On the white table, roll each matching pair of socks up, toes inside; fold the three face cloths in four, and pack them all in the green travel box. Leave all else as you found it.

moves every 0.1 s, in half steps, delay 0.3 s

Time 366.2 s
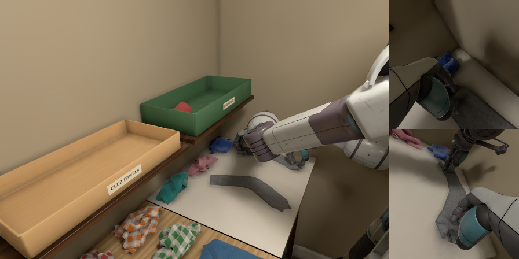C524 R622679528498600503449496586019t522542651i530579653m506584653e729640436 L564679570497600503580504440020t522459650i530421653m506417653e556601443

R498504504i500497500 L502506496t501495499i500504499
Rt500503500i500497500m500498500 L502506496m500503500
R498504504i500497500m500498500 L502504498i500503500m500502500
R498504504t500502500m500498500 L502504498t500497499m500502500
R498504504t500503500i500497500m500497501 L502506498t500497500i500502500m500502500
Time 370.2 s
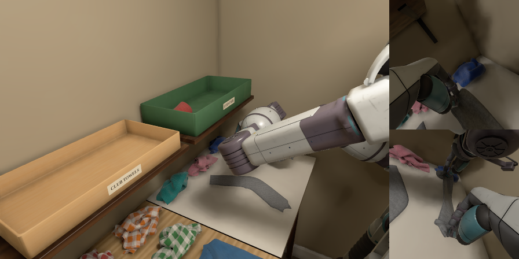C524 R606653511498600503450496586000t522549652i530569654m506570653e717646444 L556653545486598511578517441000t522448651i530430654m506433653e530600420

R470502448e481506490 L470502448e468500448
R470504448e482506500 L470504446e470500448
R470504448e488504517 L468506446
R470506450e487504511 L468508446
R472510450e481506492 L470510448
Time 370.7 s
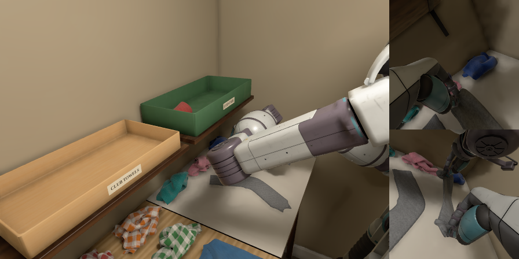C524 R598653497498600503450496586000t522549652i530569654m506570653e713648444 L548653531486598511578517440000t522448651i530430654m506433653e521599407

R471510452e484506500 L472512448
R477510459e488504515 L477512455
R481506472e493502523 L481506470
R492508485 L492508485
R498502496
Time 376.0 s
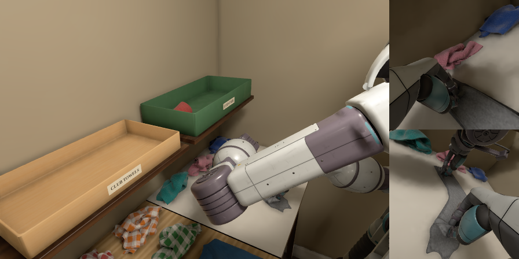C524 R579676464498600503449497586000t522549652i530569654m506570653e706650446 L524678501497600502580503440000t522450652i530430654m506432654e511601375

L494500503m500497501
L494502503t500510501i500491501m500494500
Lt500505500i500495500m500498500
L496502502t500508500i500492500m500495500
L494502501t500504500i500496500m500498500
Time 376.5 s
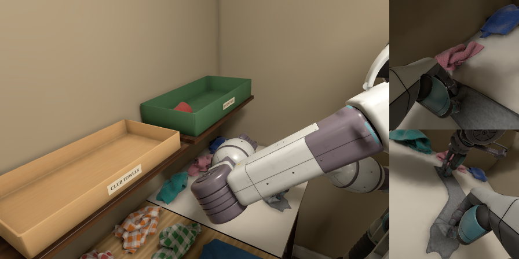C524 R579676464498600503449497586000t522549652i530569654m506570653e706650446 L523678502497600502580503440019t522462654i530423655m506424655e511601376

L494500503t500507500i500493500m500495500
L494502503
L494502503t499508500i500492500m500494500
L494500503t499505500i500496500m500496500
L494500503t499507499i500493500m500494500
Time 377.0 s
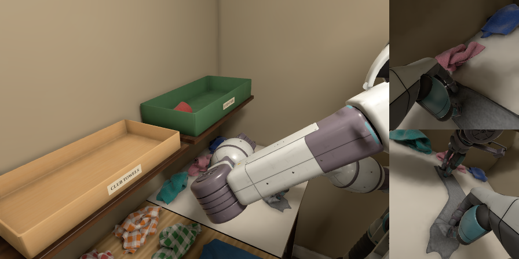C524 R579676464498600503449497586000t522549652i530569654m506570653e706650446 L522678502497600502580503440033t522470653i530415654m506418654e511601376

L494502503
L494502503t500507499i500493499m500494500
Lt500506500i500495500m500495500
L496500504t500507500i500494500m500493500
L496502502
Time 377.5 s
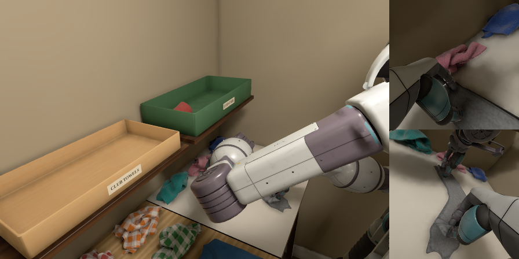C524 R579676464498600503449497586000t522549652i530569654m506570653e706650446 L520678503497600502580503440047t521477652i530407654m506411654e511601376

L496500502t500504500
Lt500496501i500501500m500501500
Lt501489500i500506500m500504500
Lt501483499i500509499m500506499
Li500508499
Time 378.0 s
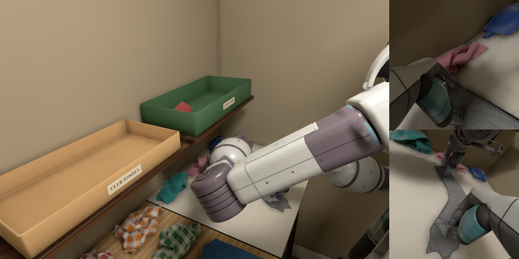C524 R579676464498600503449497586000t522549652i530569654m506570653e706650446 L519678503497600502580503440058t521482652i530402654m506405654e511600377

Lt500492499i500505500m500504500
R500498502496500498500 L500498500t500499500
R500492504491500495500 L500492500502500500500t499502501i500500501m500502501
R497486508485500492500e470506519 L500482498504500502500t499503501m500502500
R497484510479502487500e459508543 L500476498504500504500m500502500
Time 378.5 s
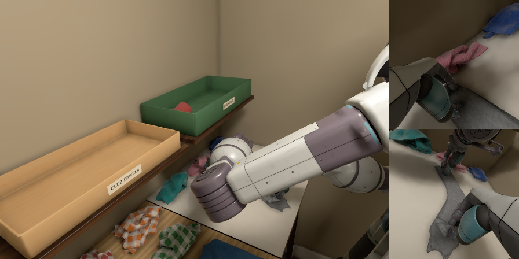C524 R579676464499600502449498586000t522549652i530569654m506570653e705650446 L519678503497600502580503440035t522467652i530412654m506412654e511600377

R496486514479502487500e456506545 L498474496504502504500t500504501m500498500
R494490513479502487500i500493498e459506525 L499472494504502504500t500507500i500497500m500494500
R495496509483502490500 L499476488504504504500t500509500i500495500m500492500
L499484490
R500500502496500498500m500498499
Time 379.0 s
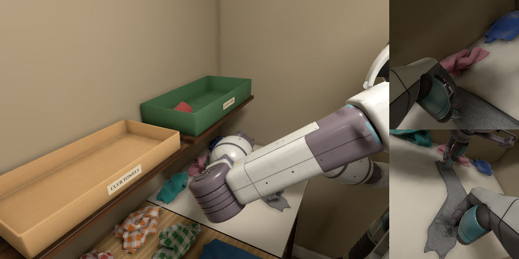C524 R579673466507599487451515586000t522549652i530569654m506570653e697651452 L519672503494600505579507439041t521472653i530411654m506411654e510599374

Rt501510497
hold
R500500500
Rm500497500
R500500500 Lt500498500i500501500m500501500
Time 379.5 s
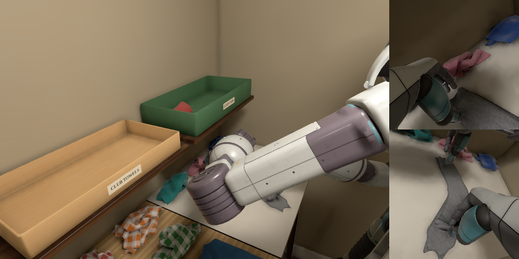C524 R579672467510598482452521585000t522549652i530569654m506570653e695652452 L519670502493600506578509438052t521478653i530406654m506406654e509598372

R498498504498500500500t501504498i500497498m500501500 L500492496m500500501
R495496507496500498500t500492501i500508500m500509501 L499484492502500502500t500494500i500503500m500501500
R493494509493500495500t500483502i500515501m500515501e478502516 L498476486504502504500t500500501i500499500m500499500
R493496511489500493500t500481502i500516501m500514501e475502527 L498476480504502504500t500502500i500499500m500501500
R492498513489502493500t500487501e474500535 L499476476504502504500
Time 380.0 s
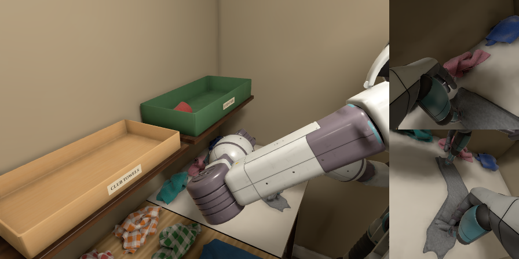C524 R578672467510598481452522585002t522549652i530570654m506572654e694652453 L519669501493600506578510438049t521476653i530407654m506406655e509597372

R492498513489502493500i500504500e476500533 L503478476502504504500t500502500m499500500
R493498511489500495500e477500523 L501480474502504502500m500499500
R493498511489500495500e478500514 L499482474502504500500m500499500
R495502509489500495500e482500514 L497486471500504500500
R493502509491500495500e483498522 L497486471500506500500m500501500
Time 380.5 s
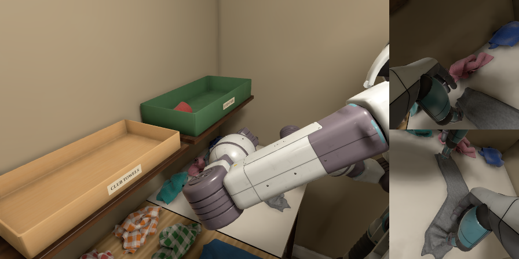C524 R576671470515595472454532583034t522531653i530585655m506585655e687652460 L519663495489599509576514436052t521478653i530406654m506406654e507595365

R495506507491500495500e484498520 L500488470
R495506507491500495500 L496486469500506500500
R495506507491500495500e484498512 L498486470500506500500
R495506507491500495500e487496521 L496490465500506500500
R497506508493500495500e489496521 L498490466500506500500
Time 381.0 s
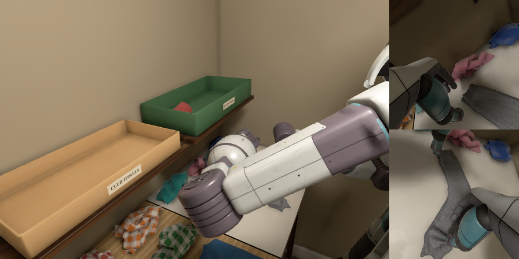C524 R575672472520591463456542580034t522531653i530585655m506585655e683652464 L518659488489599510573515433051t521478653i530406654m506406654e505592356

R497508508493500495500 L498492468498508500500
R497506510494500497500 L500492468498508498500
R495502509496500498500 L498492468500506498500t500499500i500501500
R495502509 L500494466500506500500
R493502507502500500500 L502496468500506500500
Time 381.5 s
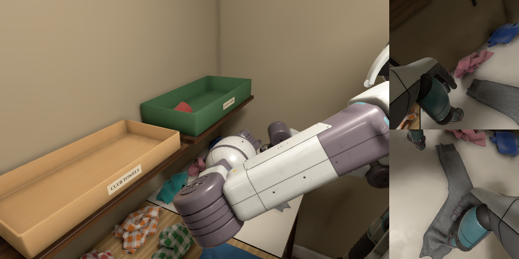C524 R575673474523587457458549577034t522531653i530585655m506585655e681652467 L517657480490599510569515429051t521478653i530406654m506407654e503588347

R495502509504500504500 L502498468500508500500e496480465
R495500511507500505500 L504498466500508500500t500499500m500501500
R495502509511502507500 L504496466500506500500
R493500509515502510500 L504496466498506500500
R495500507519500510500 L504498468498506498500
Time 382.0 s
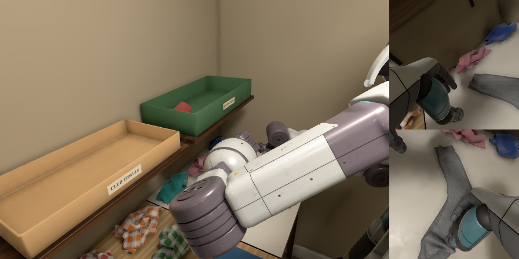C524 R573674476522589460457546578034t522531653i530585655m506585655e681651468 L518656472491599510565513425050t521477653i530407654m506407654e502583338

R493498509523500513500 L506498468498506498500
R493500507521500511500 L505498472498504498500
R497502506515500508500 L504500480498504498500
R500500504509500505500 L501500488
R500500502 L500500496
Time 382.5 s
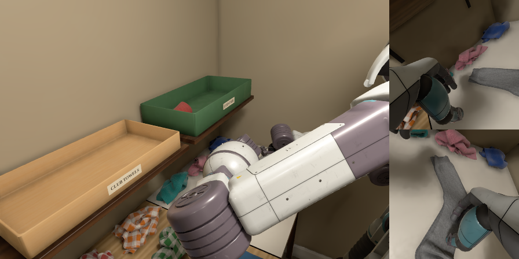C524 R571674479514596475454528584034t522531653i530585655m506585655e685651470 L519655464493599509562512422049t521477653i530407654m506407654e503580330

hold
hold
hold
hold
hold
R502502500 L500502500
